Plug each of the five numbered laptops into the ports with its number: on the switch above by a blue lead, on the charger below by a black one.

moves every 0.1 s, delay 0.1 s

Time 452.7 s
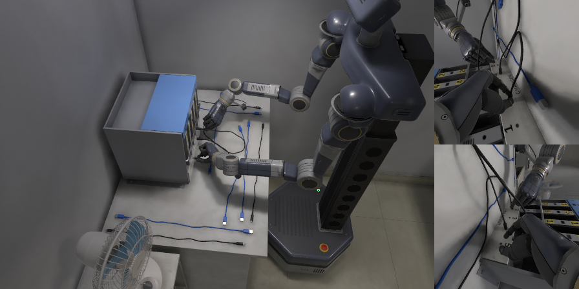C550 R480794524428569501494495400009t514529625i515564625m506544574r490540566l478539560e590758530 L474798479421559515483502401000t517463624i517443626m507455563r490457556l478458551e582759428

L502499500t499488496i501513495
L502500500t500496499i500505499
Lt500501500i500499500
Lt501502500i501498500
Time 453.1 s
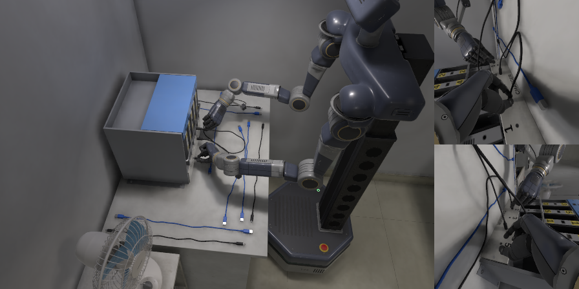C550 R480794524428569501493495400009t514529625i515564625m506544574r490540566l478539560e590758530 L474798479420559515484502401001t516464624i517441627m507455563r490457556l478458551e583759428

Lt500503500i500497500
Lt501504500i500496500
Lt500505500i499495499m500501505r500501502l500502503
Lt499503500i498497499m500500506r500502506l500501503
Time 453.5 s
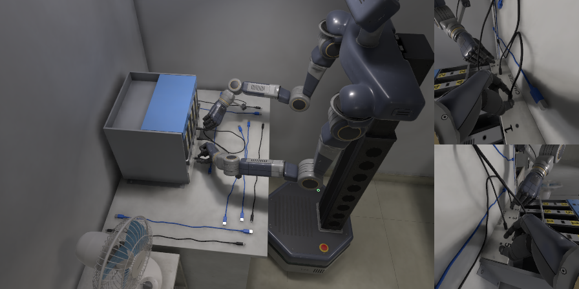C550 R480794524428569501493495400009t514529625i515564625m506544574r490540566l478539560e590758530 L474798479420559515484502401007t517469624i517437626m507455564r490458557l478458551e583759428

Lm499500506r500501504l501502506
Li499500500m499500503r500501503l500501504
L502499500m500500502r500500502l500500503
L504499500500499500500m500500502l500500502
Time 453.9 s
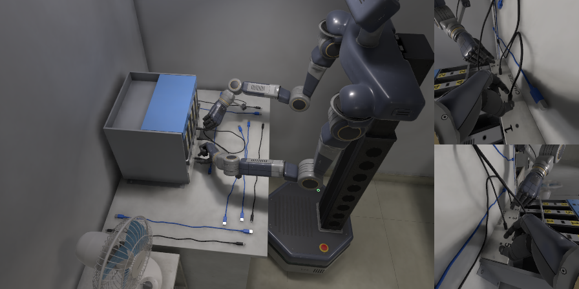C550 R480794524428569501493495400009t514529625i515564625m506544574r490540566l478539560e590758530 L475798479420559515484502401010t515470624i515435626m506456570r490459561l478460557e583759428

L506500500500498500500m500500502r500500502
L507501501500497500500m500500502r500500502
L507501501500497500500m500500502r500500502l500500501
L505500501500498500500m500500502r500500502
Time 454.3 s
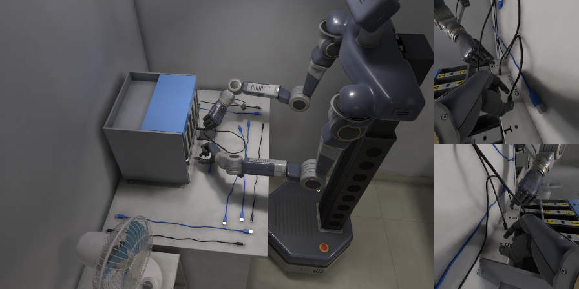C550 R480794524428569501494495400009t514529625i515564625m506544574r490540566l478539560e590758530 L477799479420559512487502401010t515470624i515436626m506456572r490459564l478460558e585760427

L502499500
Lr500501501l501501501
Lm500501501
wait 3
L500500499
hold
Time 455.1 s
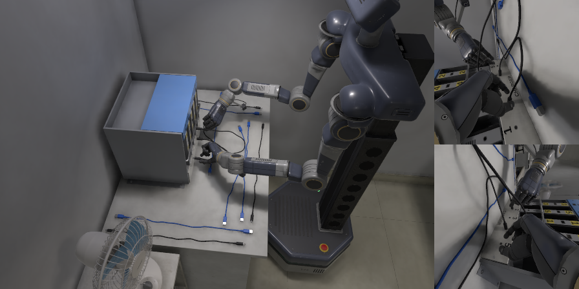C550 R480794524428569501494495400009t514529625i515564625m506544574r490540566l478539560e590758530 L477799479420559511488502401009t515470624i515436626m506457574r490460566l479461560e586760427

L500500499
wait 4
Lt500495500i501506500
hold
Li500506500
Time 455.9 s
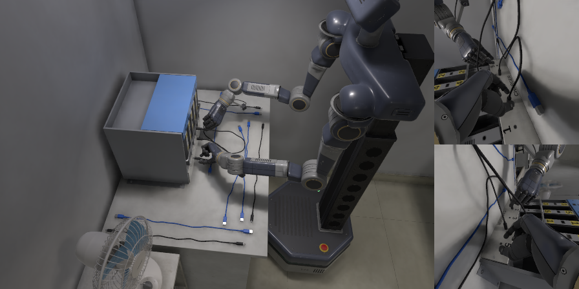C550 R480794524428569501493495400009t514529625i515564625m506544574r490540566l478539560e590758530 L477799479420559511488502401007t515469624i516437626m506457574r490460566l479461560e586760427

Lt499496500i500506500
Lt499496500i500506500
Lt500496500i501504500
Lt501495498i501506497m500500499
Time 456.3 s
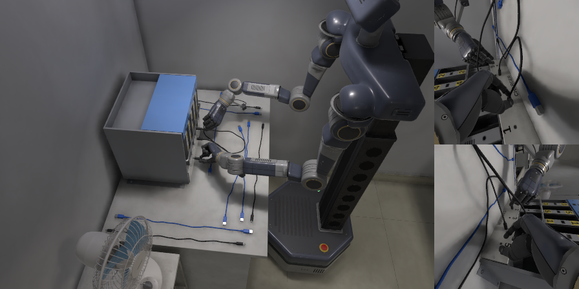C550 R480794524428569501494495400009t514529625i515564625m506544574r490540566l478539560e590758530 L477799479420559511488502401000t515465625i516444626m506457574r490460566l479461560e586760427

Lt501493497i502508496m500500498r500499498l500499498
L499499500t501491497i502510497m500500497r500500497l500500497
L498498500t500490498i501509498m500500497r500500497
L496497499m500500497r500500497l500500498
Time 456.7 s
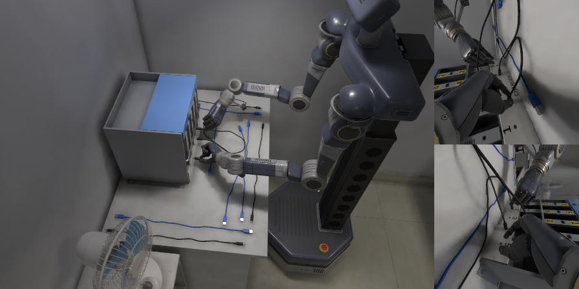C550 R480794524428569501493495400009t514529625i515564625m506544574r490540566l478539560e590758530 L477799479420559511488502401000t516464624i517446625m506457572r490460564l479461558e586760427

L494496499t500490497m500500497r500500497l501499498
L492496499m500500497l501499498
L490497499t500491497r500499498l500499498
L489497499t499491497m500499499
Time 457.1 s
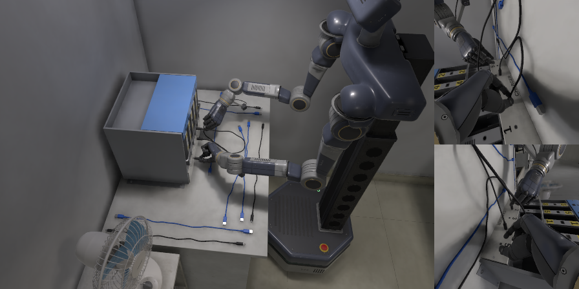C550 R481794524428569501494495400009t514529625i515564625m506544574r490540566l478539560e590758530 L477799479420560511488502401000t516463625i516446626m507457569r490460561l479460555e585760427

L488496498r499499500l500500501
L487495498t499492497m500500501
Lr500500501
Lr500500501
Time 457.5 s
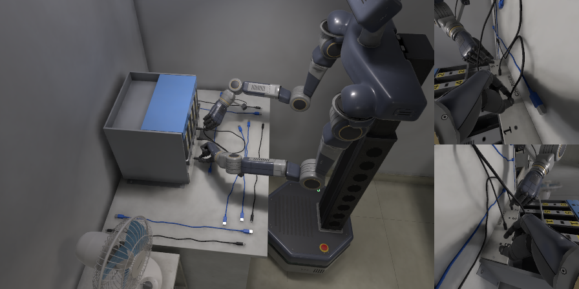C550 R481794524428569501494495400009t514529625i515564625m506544574r490540566l478539560e589758530 L476798479421560512487502401000t517464625i516446626m506456568r490459560l479460555e583760428

hold
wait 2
R498500500 L490498497
R496500500 L487498497 B498500500
R494501500 L484498497 B494500500
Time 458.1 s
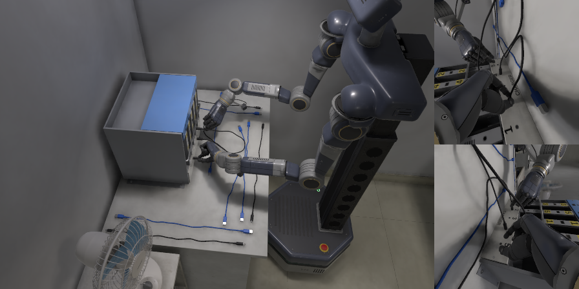C550 R480794524428569501494495400009t514529625i515564625m506544574r490540566l478539560e589758530 L475798480421560512487502401000t517465624i516447626m507457568r490459561l479460556e583760428

R491500499 L481498497 B491499499
R489499499 L479498497 B489499499
R488500500 L477498497 B488499499
R486500500 L476498497 B487499499
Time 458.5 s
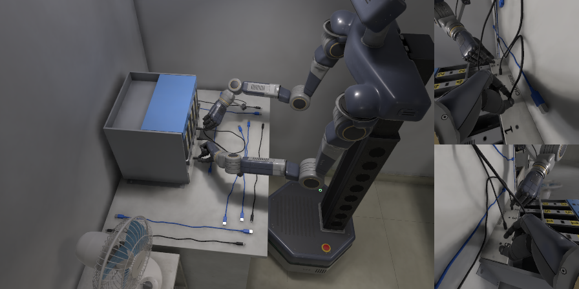C550 R480794524428569501493495400009t514529625i515564625m506544574r490540566l478539560e589757531 L475798480421560512487502401000t517465624i516447626m507457568r490459561l479460556e583759428

R485500500 L475498497 B486499499
R485500500 L475498498 B486499499
R486500500 L476498498 B487499499
R487501500 L478498498 B488500499
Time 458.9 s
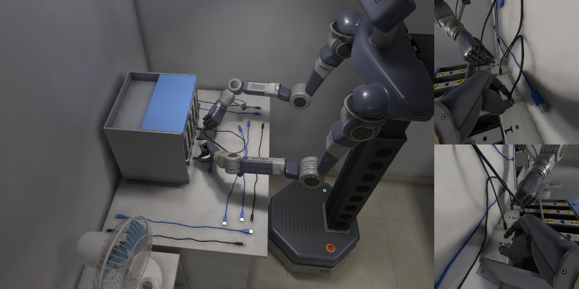C550 R481794524428569502493495400009t514529625i515564625m506544574r490540566l478539560e589754531 L475798480421560512487503401000t517465624i516447626m507457568r490459561l479460556e583757429

R489501500 L479498498 B490500499
R491500500 L482498497500498501500 B492499500
R494500500 L484498497 B494499500
hold
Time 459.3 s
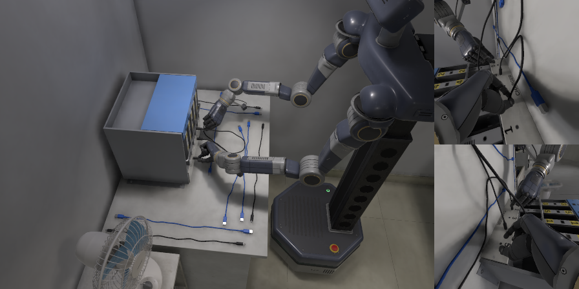C550 R481794524428569502493495400009t514529625i515564625m506544574r490540566l478539560e589753531 L475798480421560512487502401000t517465624i516447626m507457568r490459561l479460556e583756429

R499501500
L490498498500499502500
hold
hold
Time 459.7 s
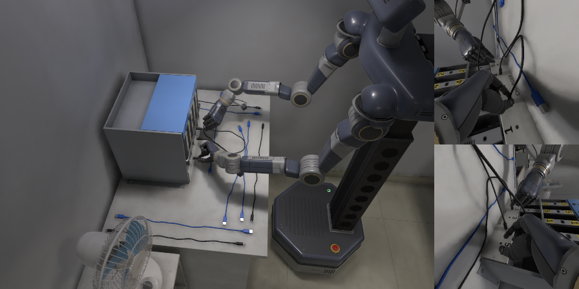C550 R480794524428569502493495400009t514529625i515564625m506544574r490540566l478539560e590753532 L475798480421560512487502401000t517465624i516447626m507457568r490459561l479460556e583755429

R508497502500508498500 L500500500500500500500
R517493505500515496500 Lt499493498i501506498
R522491504500517497500 Lt500498499i500502499
R523490504499518497500 L499498500t501501500i500499500
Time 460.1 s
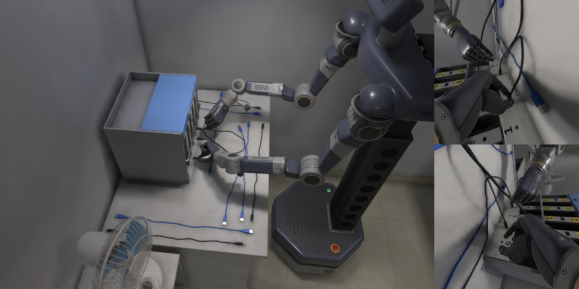C550 R484793525431571510481495402009t514529625i515564625m506544574r490540566l478539560e596755530 L476799480421560512487502401000t516465624i516447626m507457568r490459561l479460556e584756429

R522490505499518497500 L501494499t501502500i500498500
R521491505499518497500 L506489499t501503500i500497500
R522491504499518497500 L516485498t500504500i499496500
R523491504499517497500 L525484496500499500500t499505500i499491500m500500502r500500502l500500502
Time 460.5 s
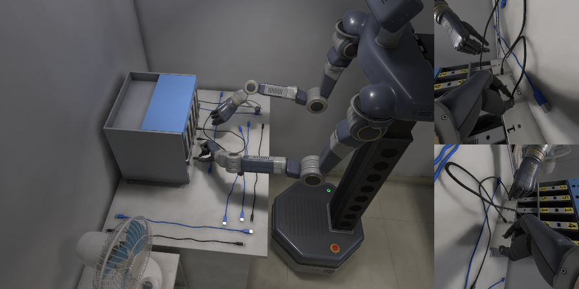C550 R495789529441575529452496412009t514529625i515564625m506544574r490540566l478539560e612760528 L477795480421560512487502401002t518468624i516445626m507456569r490459561l479460556e588757428

R524491504498517497500 L520487488500494499500t498502500m500501503
R524492505498518497500 L511492480500489498500m500501503r500500502
R524494505499518498500 L508494475500487497500m500500502r500500502l500500501
R524494505499518498500 L509495474500486496500m500500502r500500502l500500501
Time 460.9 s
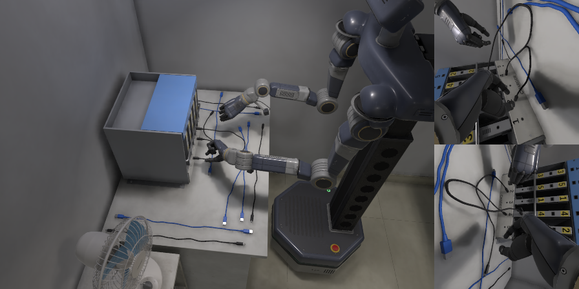C550 R505786531452578540433496426009t514529625i515564625m506544574r490540566l478539560e620761528 L484791474421561505496502400009t516471624i516437626m507457571r490459563l478460557e595759427

R525494505498519498500 L511495474500485496500r500500502
R526495505498519499500 L514494475500485496500m500499502
R527495505499518499500 L515494474501485496500t499500500r500501501l501501501
R527496505499518499500 L515495473501484495500
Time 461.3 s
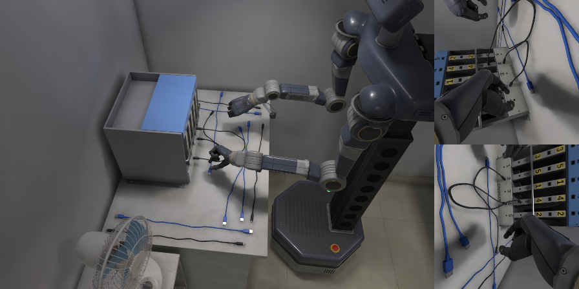C550 R516783533466580550415497448009t514529625i515564625m506544574r490540566l478539560e629760530 L489789462426566488518502402009t516471624i515436626m507457573r490459565l478460558e604760426

R528497504499518499500 L516496473501484495500
R528497503499518499500 L516495474501484496500
R529498503499519499500 L517495474502483497500
R530499503499519499500 L517496474502483497500
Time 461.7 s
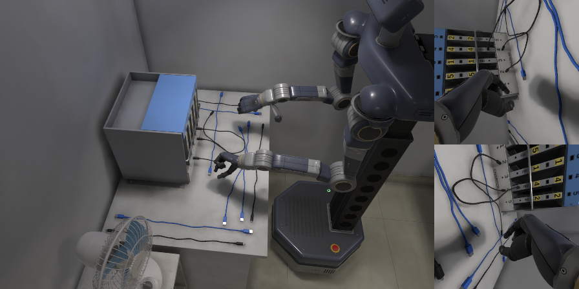C550 R529782536482581556404497473009t514529625i515564625m506544574r490540566l478539560e636760533 L496787449436571472542502409010t515471624i515436626m507456574r490460566l479461559e613761425

R530500503499518499500 L517496474502483496500
R530500502499517500500 L518495474502483496500
R528500502500516500500 L518496474502483497500
R524500502500514499500 L518496474502483498500
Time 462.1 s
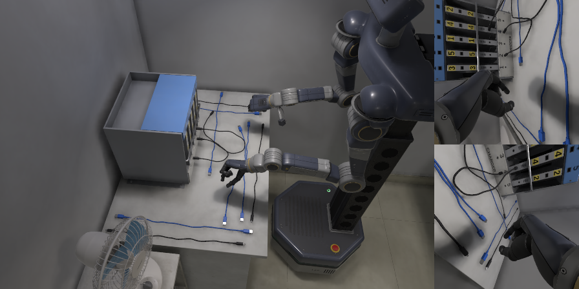C550 R543782537498582557400497500009t514529625i515564625m506544574r490540566l478539560e640758536 L504785437449575459564502423010t515471624i515436626m507456574r490460566l479461559e620760424

R518501501500511499500 L518496475502483498500
R513501500500508499500 L519496475502483498500
R507501500 L520496476502483498500
L520497476502483499500
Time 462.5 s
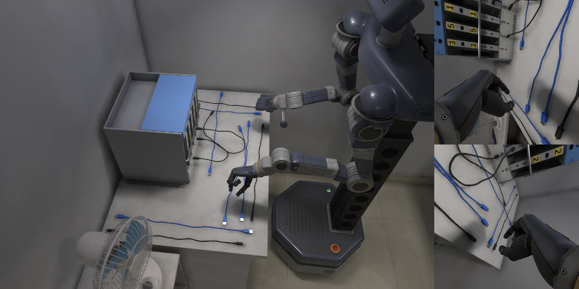C550 R551782537509582557402498518009t514529625i515564625m506544574r490540566l478539560e641758537 L513784425463578450582502442010t515471624i515436626m507456574r490460566l479461559e626759424

R501499500500500500500 L520497476502482499500
L520497477502482499500
L518497479501484499500
L517498482501487499500
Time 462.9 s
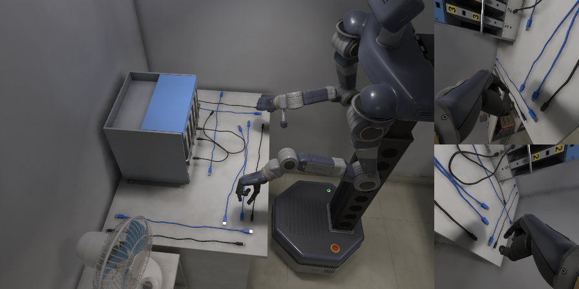C550 R552782537509582557402498519009t514529625i515564625m506544574r490540566l478539560e641758537 L523782413481581445595502469010t515471624i515436626m507456574r490460566l479461559e633757425

L513498487501490500500
R501500500 L509499491501493500500
hold
L502499499
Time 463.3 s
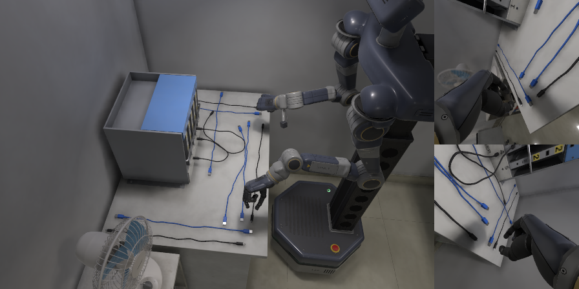C550 R552782537509582557402498518009t514529625i515564625m506544574r490540566l478539560e641758537 L528782407489582444598502483010t515471624i515436626m507456574r490460566l479461559e635757425

hold
hold
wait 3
R500513497506500499500 L501514503493500501500
R500527493512499498500 L502528507487500502500
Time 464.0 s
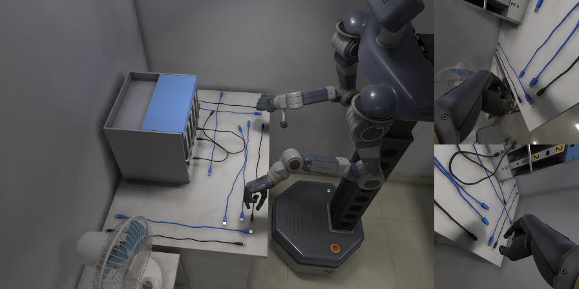C550 R552783537509581558402498519009t514529625i515564625m506544574r490540566l478539560e641758537 L528782407488581443598502483010t515471624i515436626m507456574r490460566l479461559e635756425

R500532492514499498500 L503532509486500503500
R500531492514499498500 L503531510486501503500
R500530492514500498500 L503531509486501502500
R500529493512500498500 L503530507488501502500
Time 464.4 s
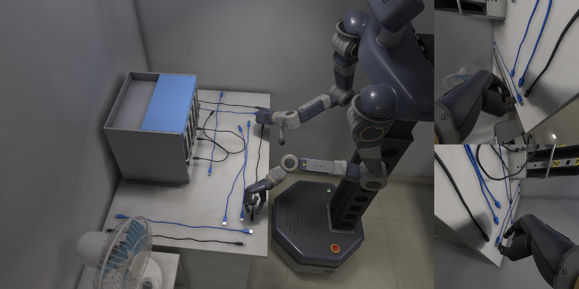C550 R552796535511566574401498517009t514529625i515564625m506544574r490540566l478539560e637759537 L529796411485566427598501482010t515471624i515436626m507456574r490460566l479461559e637755424

R500525496507499499500 L502524504493501502500
R501520499 L501519502497500501500
R501514500500500500500 L501514501
R501509500 L501509500
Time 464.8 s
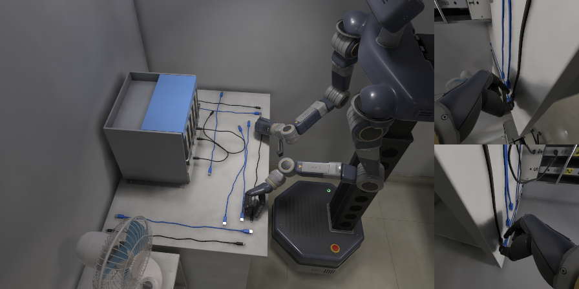C550 R551807533512559580401498516009t514529625i515564625m506544574r490540566l478539560e632760535 L529807412484558421598501481010t515471624i515436626m507456574r490460566l479461559e635756423

R501505500 L501505499
hold
R501502500t502500500 L501502499
Rt502505500i500496500 Lt501496500i500504500
Rt502506500i501495500 Lt501495500i500505500
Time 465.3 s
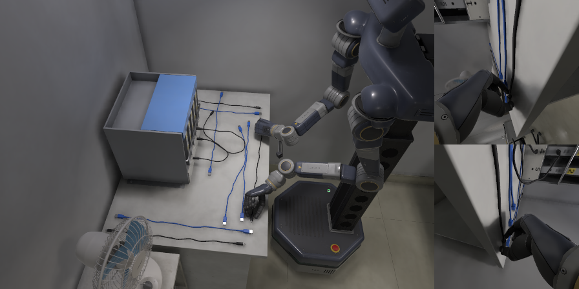C550 R551808533512559580401498516009t513530625i515564625m506544574r490540566l478539560e631760535 L529808412483558420598502481009t514471624i515436625m507456574r490460566l479461559e634756423

Li501506500
Rt502506500i501493500 Lt501495500i501507500
Rt501506500i501493500 Lt501495500i501508499
Rt501506499i501492499 Li501509499
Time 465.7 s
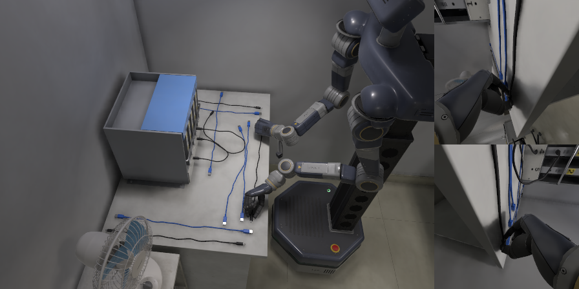C550 R551808533512559580401497516003t514534625i515562626m506544574r490540566l478539560e631760535 L529808413483558420598502481003t514466624i515439627m507456574r490460566l479461559e634756423

Rt501502500i501491499 Lt501499499i501507498
Rt502505498i502490497r500500499l501500499 Lt501495498i502511497m500500499r500500499l500500499
Rt502510496i503486495m501500497r500500497l501501498 Lt502490497i503514495m500500497r500500497l500500497
Rt502514495i503484494l501500497 Lt502488496i503515494
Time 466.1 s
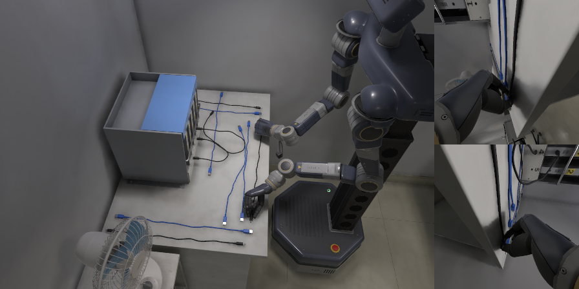C550 R551808533511559580401497516000t514537625i515560627m506544574r490540566l479539560e631760535 L529808412483558420598502481001t515464624i516441627m507456574r490460565l479461559e634757423

Rm500500497r500500497l501500497 Li503516494m500500497r500500497l501499497
Rt502511496m500500497r500500497l501500497 L503502499m500500497r500500497l501499498
R503501501m500500497r500500497 L503501499t501489497m500500497l501499498
R503498501m500500497r500500497l500500498 L503498499m500500497r500500497l500500498
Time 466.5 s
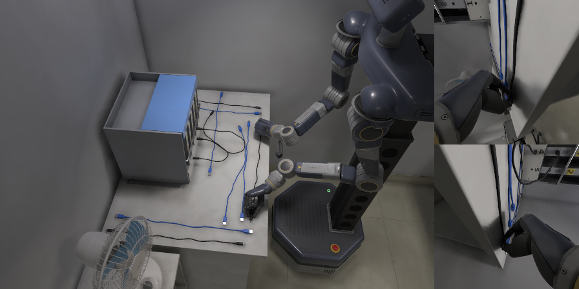C550 R551808533511559580401497516000t515538624i515560627m506544570r490540562l479539556e632760535 L529808412483558420598502481000t515463624i516442626m507456570r490460561l479460555e635756423

R502494500m500500497r500500497l500500498 L502494499
R501488500t501510497i502486495m500500497l500500498 L501488499t501490497i502512496m500500497r500499497l500500498
R501484500t500507498i501490497m500500497r500501498l500501498 L501485500t501493498i501508498m500500497l500499498
R501489501t500506499i501492498l500501499 L501489500t501494498i501507498l500499499
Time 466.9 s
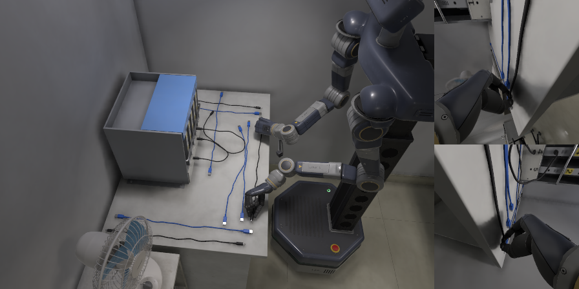C550 R551804533512559580401498516000t515537624i516558626m506544566r490540559l479539553e632760536 L529804412484559421598501481000t515464625i517443626m507456567r490460558l479460553e636756423

Rt500508498m500501500r499502500l500501500 Lr499498500l500500501
Rm500500501 Lm500500501
R501500500l500500501 Lt500493498i500507498r500499501
hold
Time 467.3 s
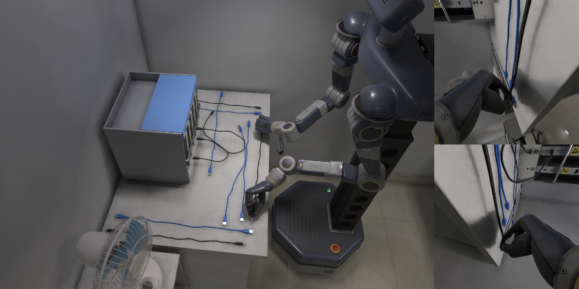C550 R551802533512559580401498516000t514536625i516558627m506544566r490542558l478540553e633760536 L530803412484559421598501481001t515465624i517443626m507456566r490458558l478459553e636756423

hold
hold
R494492499500496500500 L497494503501503500500
R486485498499491500500 L492488507502507500500
